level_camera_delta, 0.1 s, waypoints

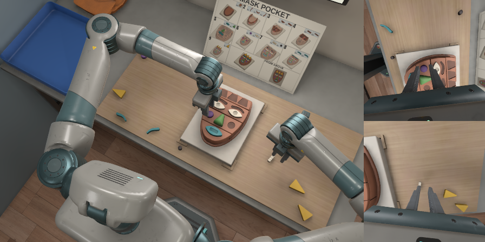R 256 1181 361, 0 100 0, 71 0 -70, 25. L 9 1132 533, 0 100 0, 51 0 86, 32. Base. Camera 1264, -7 92 39, 100 8 0

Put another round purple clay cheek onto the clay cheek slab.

R499500500 L438495572500502500500 B500500500
